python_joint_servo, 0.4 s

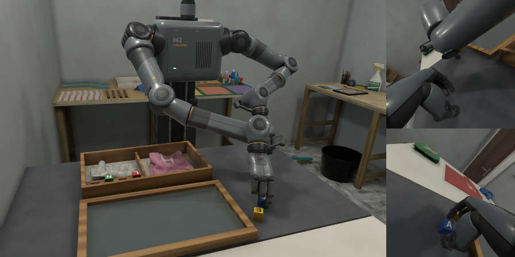R joints 48 1 -64 57 1 -77 92, 633 65 32, 8 -4 -100, 93 -37 8, 26, tips 17 17 124, 26 76 125, 6 43 75, -13 41 67. L joints 3 72 -53 137 3 -57 79, 407 179 75, 0 -9 -100, -100 5 0, 33, tips 17 -22 124, 26 -71 124, 6 -71 125, -15 -71 121. Torso joints 713. Base. Camera 1271 -412 541, -88 33 -36, 34 94 4
right.servo_j([0.835, 0.013, -1.124, 0.988, 0.023, -1.335, 1.611])
right.gripper.move(0.026)
right.move_thumb(0.017, 0.017, 0.124)
right.move_index(0.026, 0.076, 0.125)
right.move_middle(0.006, 0.043, 0.075)
right.move_ring(-0.013, 0.041, 0.067)
left.servo_j([0.054, 1.250, -0.919, 2.390, 0.058, -0.990, 1.380])
left.gripper.move(0.033)
left.move_thumb(0.017, -0.022, 0.124)
left.move_index(0.026, -0.071, 0.124)
left.move_middle(0.006, -0.071, 0.125)
left.move_ring(-0.015, -0.071, 0.121)
torso.move(0.713)
base.move(0.000, 0.000, 0.000)

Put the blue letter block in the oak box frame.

right.servo_j([0.834, 0.009, -1.127, 0.976, 0.021, -1.325, 1.614])
right.move_ring(-0.013, 0.040, 0.067)
left.move_thumb(0.017, -0.021, 0.124)
left.move_index(0.026, -0.071, 0.125)
left.move_middle(0.006, -0.071, 0.124)
left.move_ring(-0.014, -0.072, 0.121)
